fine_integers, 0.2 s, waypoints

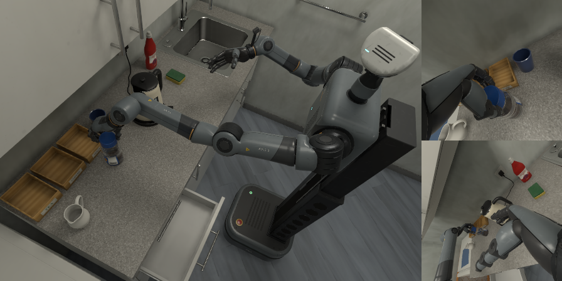R 539 -99 1239, 13 99 -8, 89 -15 -42, 96, tips 17 -13 122, 29 106 124, 6 107 125, -18 107 121. L 812 340 1079, -2 1 -100, -96 -27 1, 54, tips 16 -12 124, 26 -79 125, 6 -86 124, -15 -79 121. Camera 301 746 1950, 14 -55 -82, -90 -41 12
53875,-9882,123910,-15234,-8384,-9467,9600,1683,-1267,12194,2906,10594,12350,560,10698,12462,-1797,10677,12109,81188,33975,107895,25042,-18940,-302,5434,1643,-1158,12358,2650,-7923,12451,560,-8562,12441,-1550,-7944,12104

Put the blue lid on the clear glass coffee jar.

53836,-9896,123927,-15233,-8381,-9470,9600,1682,-1267,12195,2905,10593,12350,560,10697,12462,-1797,10676,12109,81149,33965,107823,25042,-18932,-317,5389,1646,-1053,12358,2650,-8032,12455,560,-8666,12441,-1550,-8097,12106
